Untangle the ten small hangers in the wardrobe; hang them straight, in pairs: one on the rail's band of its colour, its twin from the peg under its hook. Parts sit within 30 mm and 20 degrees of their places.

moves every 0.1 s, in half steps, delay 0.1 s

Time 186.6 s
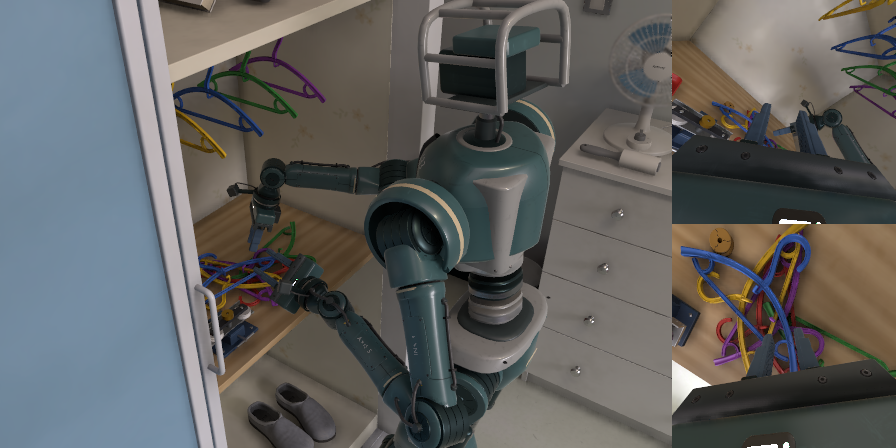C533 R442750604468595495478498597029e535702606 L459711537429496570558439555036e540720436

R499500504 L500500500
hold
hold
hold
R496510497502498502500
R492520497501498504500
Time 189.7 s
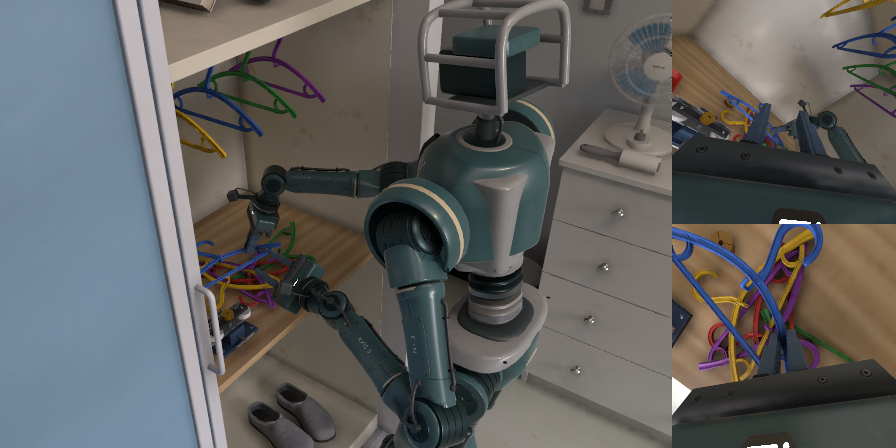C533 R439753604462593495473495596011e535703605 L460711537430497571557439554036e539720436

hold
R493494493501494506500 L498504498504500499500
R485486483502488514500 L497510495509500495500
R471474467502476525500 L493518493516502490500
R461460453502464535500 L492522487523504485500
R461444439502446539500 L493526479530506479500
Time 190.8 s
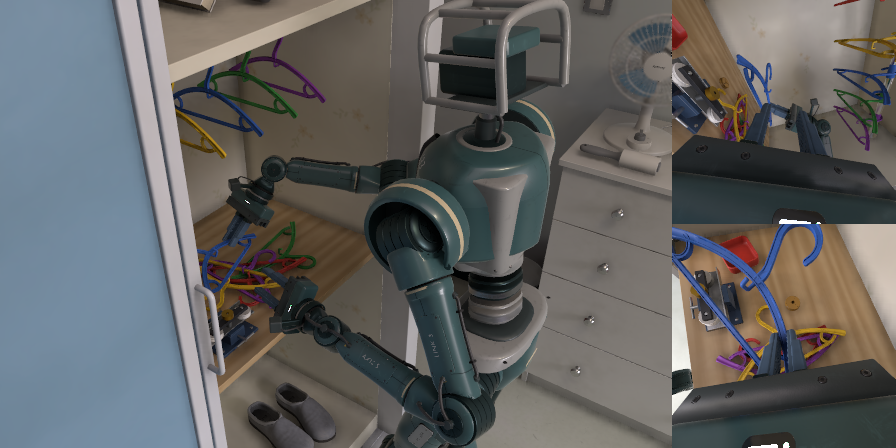C533 R431734586448576461422477559011e534701606 L459718530432494573538412528036e551719439

R520460489493462495500 L510494486509500481500
R513476494495478495500 L506496491504500488500
R508490499499490496500
R504494501 L502500498
R500498500500498500500
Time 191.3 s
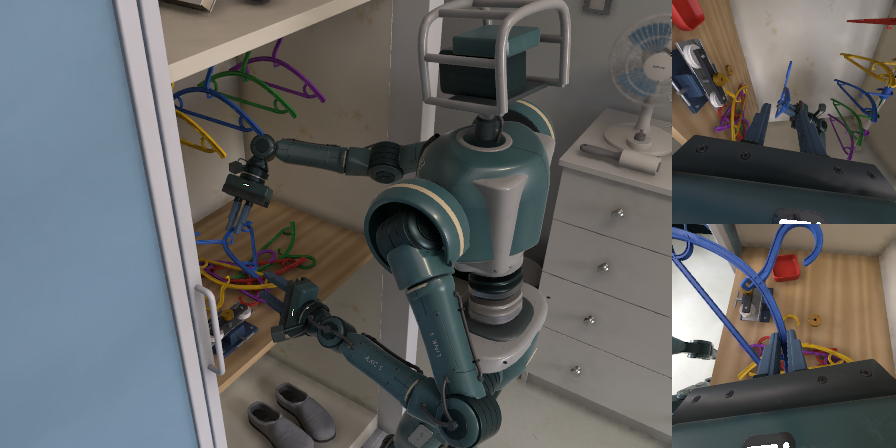C533 R435725583466575443407482533011e529690606 L461717526432499573524405522036e551714433

R500500500
hold
hold
L493496507500502500500
L484494514500504502500
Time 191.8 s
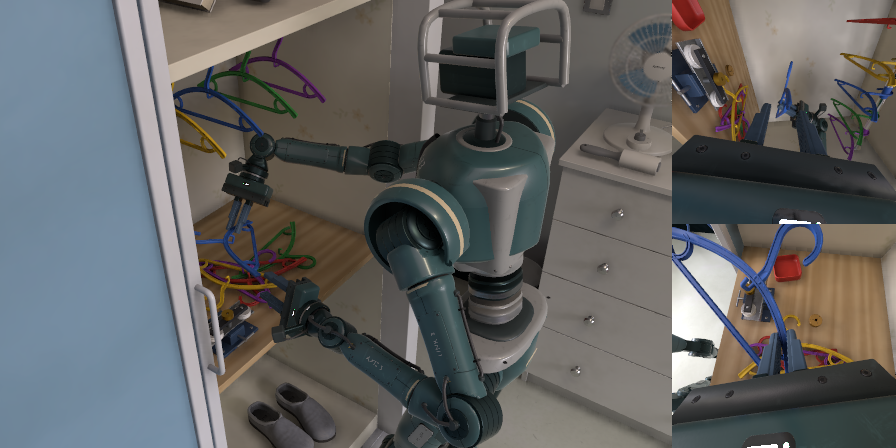C533 R435725583466575443407482532011e528690606 L461717526432499573524405522036e552714433

L471492526499504504500
L464494537499504504500
L463496541
L468498537
L478498525
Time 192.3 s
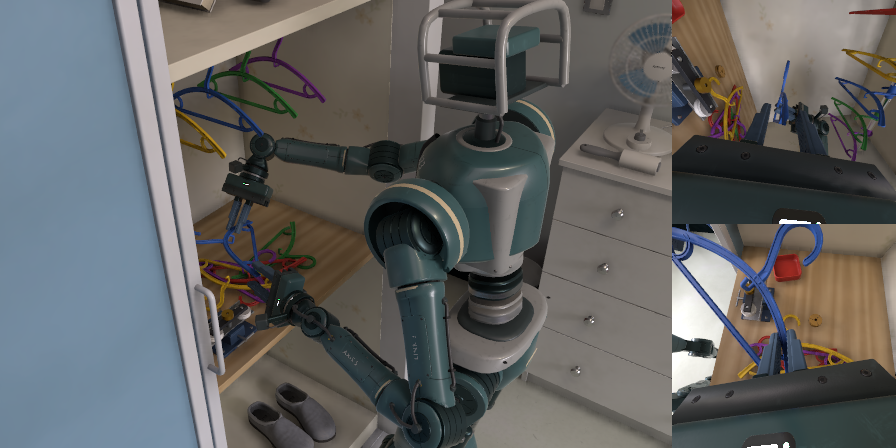C533 R435725583466575443407482532011e528690606 L453715534434498575527406521036e538718434

L488498514500500498464
L495500507
hold
hold
hold
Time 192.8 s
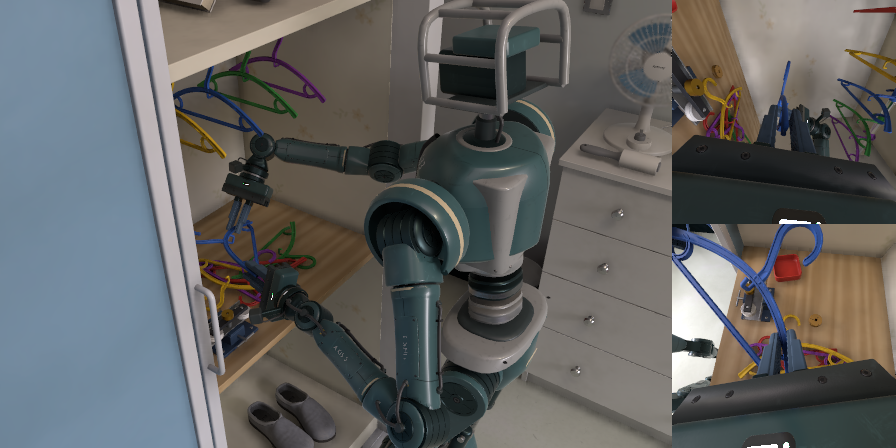C533 R435725583466575443407482532011e528690606 L451715537434498575526406521013e532720436

hold
hold
hold
R500500500500500500510
hold
hold
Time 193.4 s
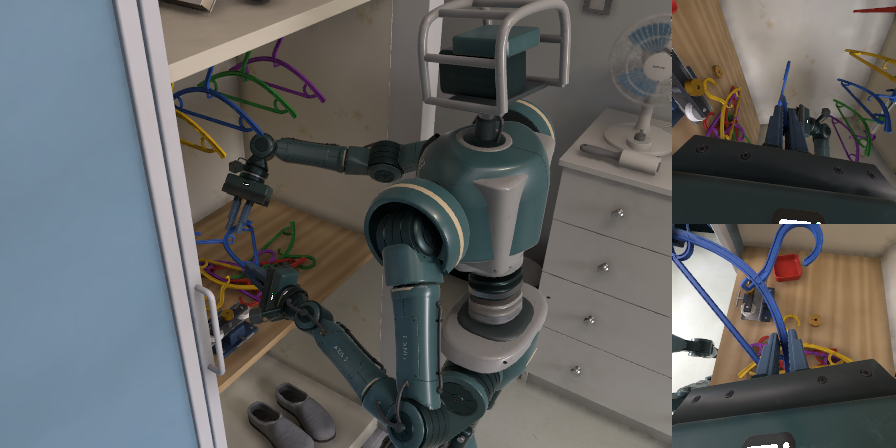C533 R435725583466575443407482532018e528690606 L451715537434498575526406521005e532720436

hold
R500498500500500500508
R502494502
R505488505
R510476512
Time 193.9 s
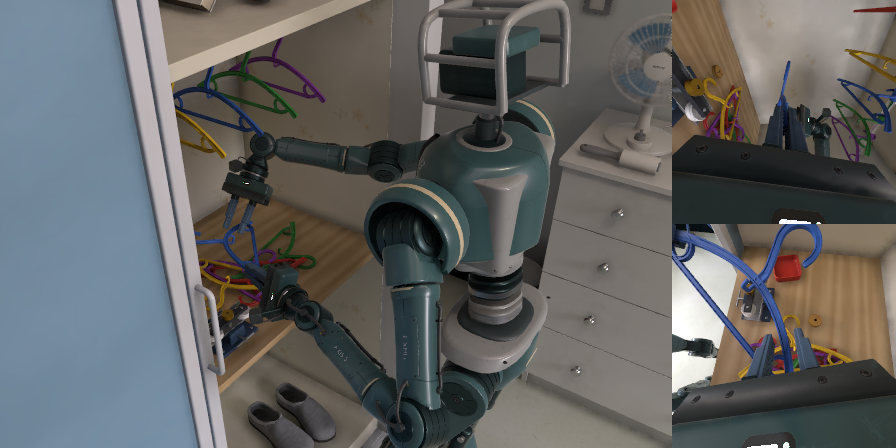C533 R435724583466575443407482532029e528690606 L451715537434499575526406521005e532720436

R512470512498500500500 L496500499495500503500
R511484494491498507500 L479502503479494515500
R512510463482494513500 L460504510461488530500e452508510
R517546436476494520500 L446502521448482542500e433514523
R522572418477494527500e551596476 L444494529443480549500e422514532
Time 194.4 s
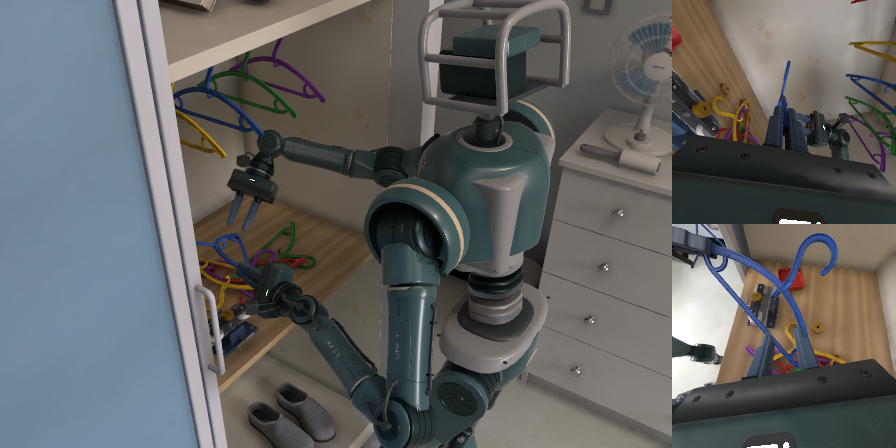C533 R438722580463568436407479532029e532695608 L445716538429502571537416540005e526721436

R536590417487496532500 L457480542447482550500e428520545
R550592429500498536500 L473468554455486549500
R572586459522502538500 L496452570470490548500
R589574488542506537500 L519442584482496546500
R604552523561510534500 L538436591491504541500
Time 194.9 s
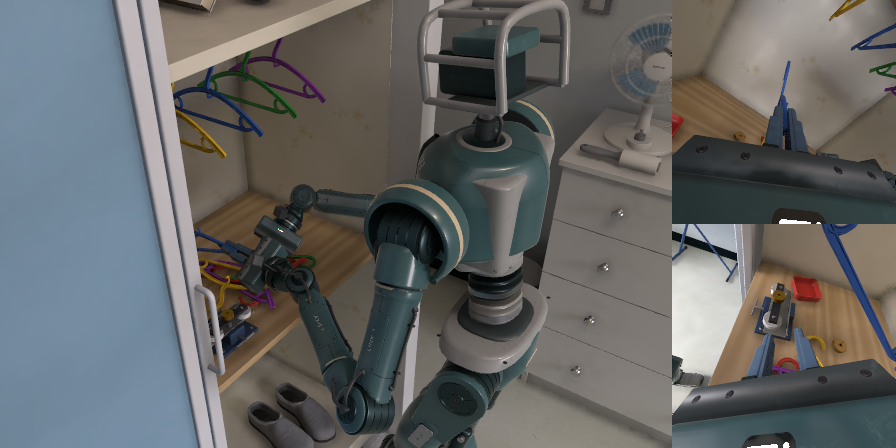C533 R451744563446555437417451528029e552722602 L438708552420492560557460571005e511727449

R609528550572510528500e631544532 L548434591496510538500
R607506576580508521500e613522539 L551436585498512534500
R602492592581508513500e596506544 L550442579497512532500
R596480605580506509500e583490552 L545444572495508530500
R589472612578504505500e572480556 L538444565497502530500
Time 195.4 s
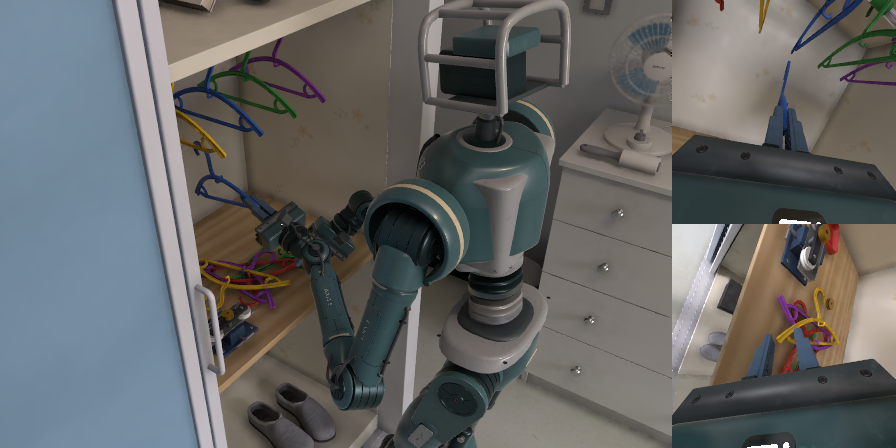C533 R479748579429569483432428492029e584732610 L450693574431471566572483568005e508734468

R584466615575500500500e565468563 L533440558499494530500
R578462616569496497500e562458569 L528438549499488528500
R565464608559492498500 L520434536506482527500
R549468595549488498500 L512436524510476524500
R531476568533488499500 L506452513512478516500
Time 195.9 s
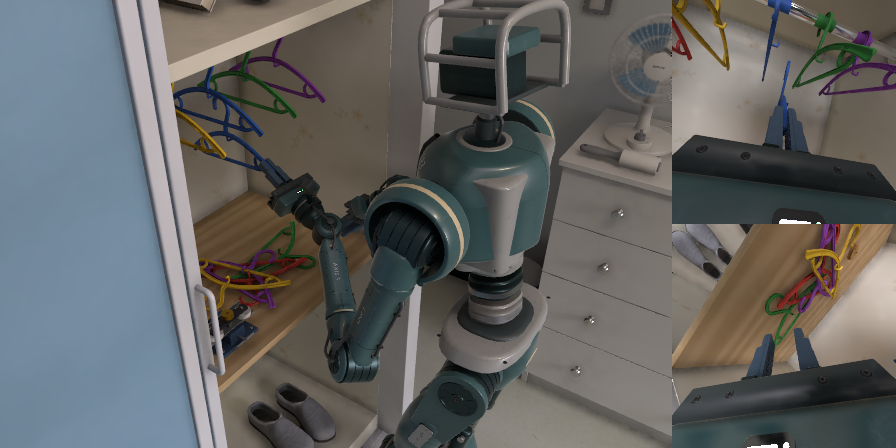C533 R499739607428566522434444450029e602723626 L457677586434453558566500575005e506735486

R516486539518492499500 L505470505509486510500
R505494517508496499500 L502486498505494505500
L500494498
R499498504
L500498500
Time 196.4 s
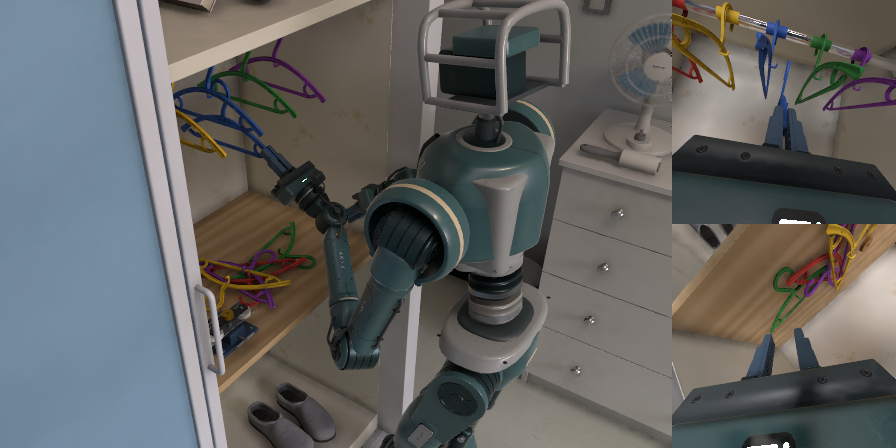C533 R502737614427563526436451440029e609716633 L458671587432445549559500581005e508735495

L498500498500498500500
hold
L500500500
hold
L500500500
L497500495502500502500
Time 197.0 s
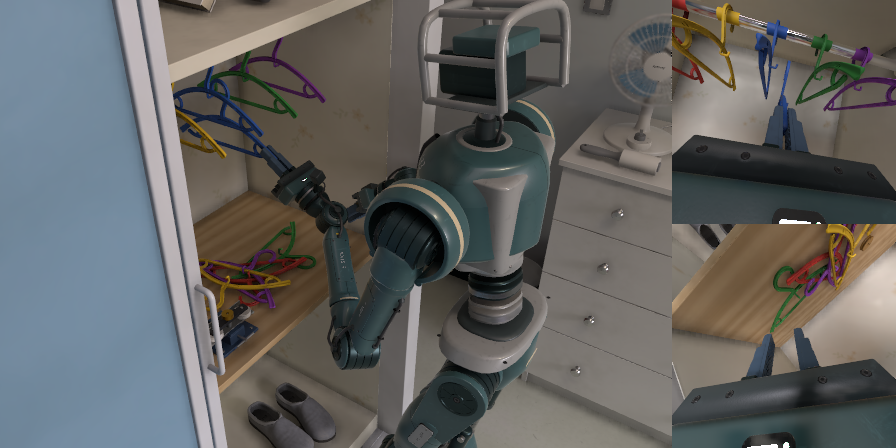C533 R502737615427563526436451440029e609716634 L458671587432446549558500581005e508735495

L491502490503498505500
L483502479503496505500
L479502470504496503500
L475502466
L479506468
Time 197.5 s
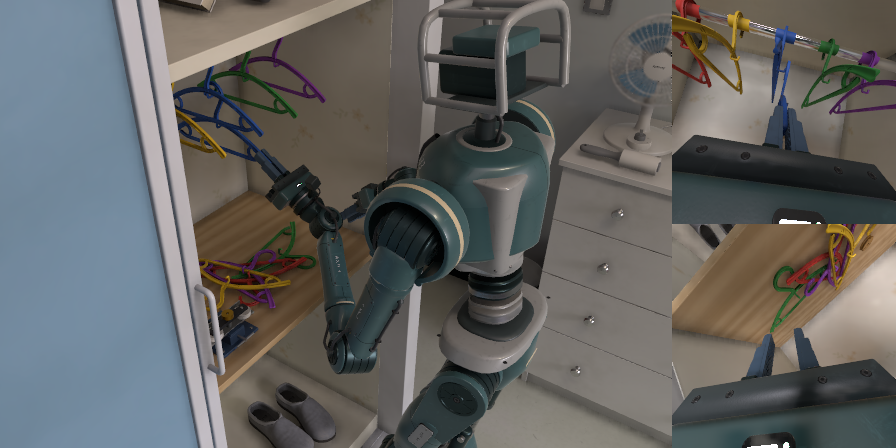C533 R502737615427563526436451440029e609716634 L454671582432443546557499582005e506735492

L487514482
L497522495502500502500
L501520504
L503514505500500500519
hold
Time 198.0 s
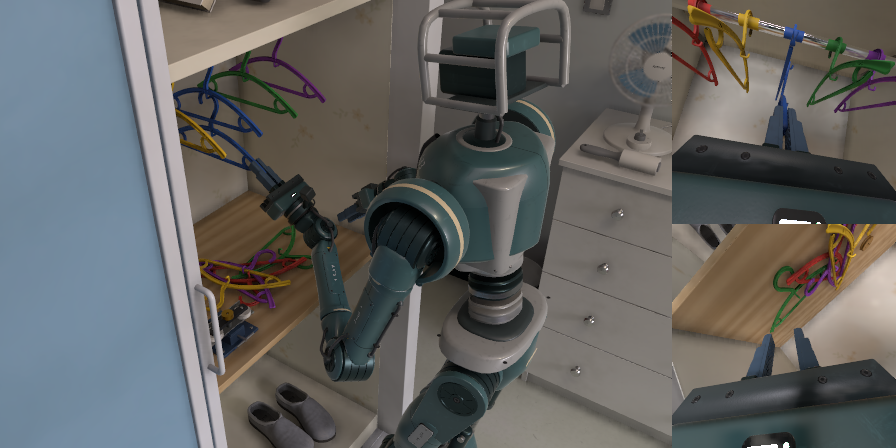C533 R502737615427563526436451440029e609716634 L452675579433442546557499582005e504734487

L502502502
hold
L500500500500500500512
L505504497
L509508493
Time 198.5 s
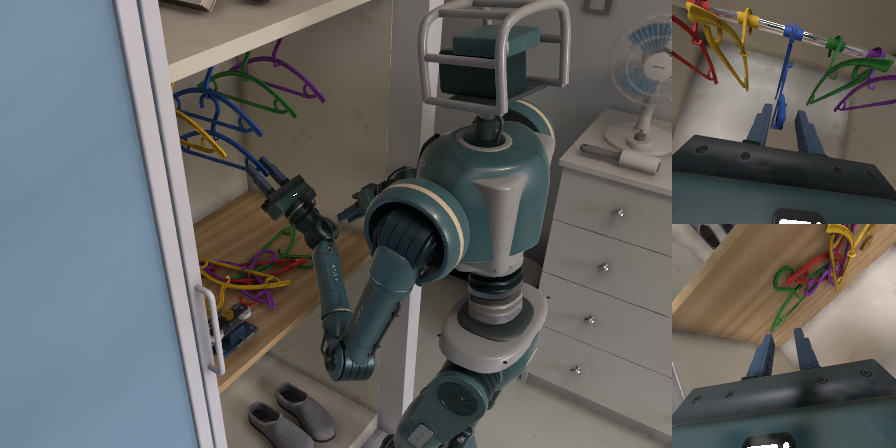C533 R502737615427563526436451440029e609716633 L452675580433442546557499582036e505735487

L518516489
L525522482
R498502498 L537532474
R493504493502500500500 L542538466500500498500
R465512468509502506500 L529538460502504486500
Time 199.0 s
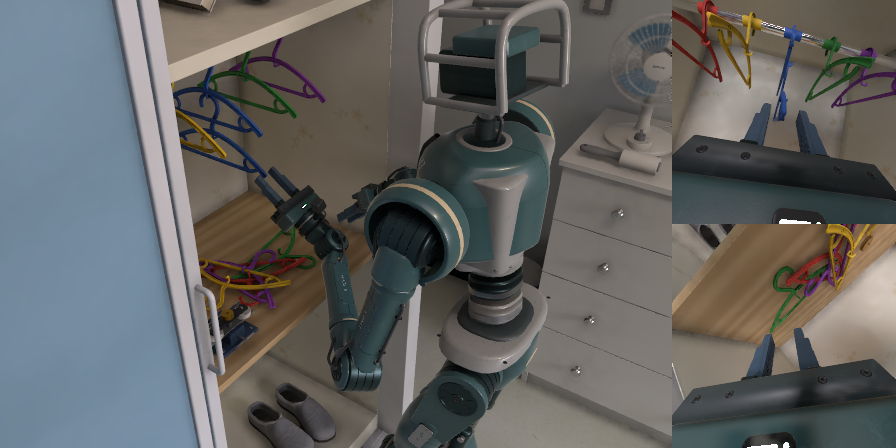C533 R502737614427563526436451440029e609716633 L459681575433442546557499582036e508736481

R431522440514504510500 L508532453504508474500
R407526422516502513500 L494526450505510468500
R400526419516500513500 L492524452506510466500
R400526419516498513500 L491524454507512469500
R396526420514494512500 L491526454509512469500
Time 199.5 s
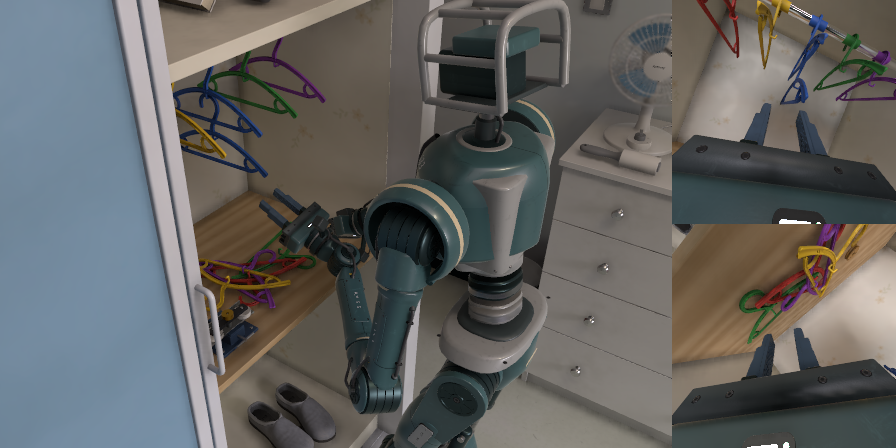C533 R482742598422552535440454435029e591728619 L461689563424458550561482577036e516736468

R393524424513490510500 L491528454509512469500
R390524427512486504500 L495528455509512471500e508478440
R388526431513480494500 L498532451511512471500e509472435
R385528436515474482500 L501540447513510470500e514466429
R396528454518464462500 L504546450513510470500e522462431
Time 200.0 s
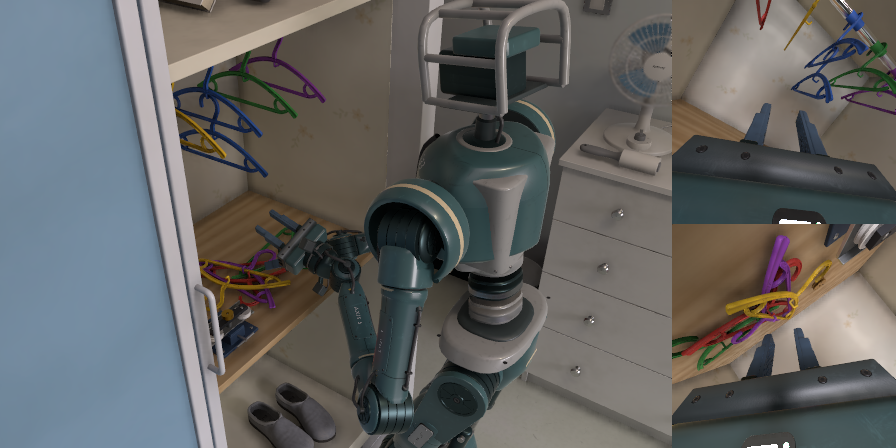C533 R453748579417546531450462422029e566729603 L459696551421474556561459568036e520730452

R413526472519458444500 L508548453513510472500e527462437
R441522490517454434500 L510544461510508475500
R467518503516454430500 L511540469508504479500
R488510512510458437500 L510532477507502483500
R498506512507464446500 L509526483504500487500
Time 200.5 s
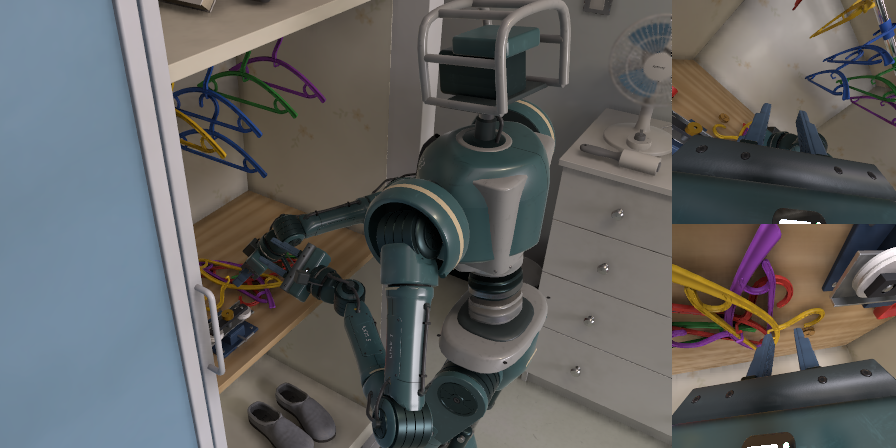C533 R436755575442580516472498404029e539711599 L462708541421487560554440559036e525722437

R504506511503474460500 L506518489501500492500
R503504507500484476500 L503512494501500496500
R503502505500492488500
R502500502501496494500 L502502500500500498500
hold
